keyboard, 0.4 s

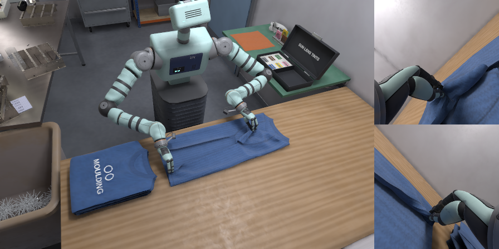R -46 956 547, 17 86 -47, 30 -50 -81, 0, tips 13 34 105, 19 43 106, 3 41 105. L 379 933 792, 35 84 -42, -54 55 64, 0, tips 12 -33 105, 18 -44 106, 3 -41 106. Base. Camera 985, 2 75 66, 100 -3 0

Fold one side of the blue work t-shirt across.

R> d1 f1 s1 L> d1 f4 s2 k1
